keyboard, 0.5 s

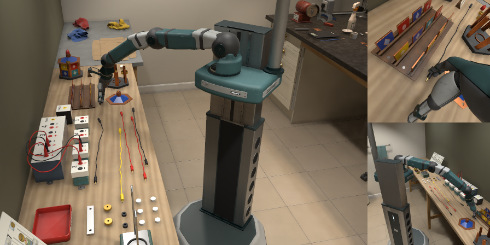R -446 901 1771, -13 87 -48, -21 45 87, 96, tips 15 -12 123, 22 106 124, 3 107 125. Base. Camera 947, 1 50 86, 100 -1 0

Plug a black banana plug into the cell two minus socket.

> d13 r1 s53 k1 x1 index -1 0 0 middle 1 0 0
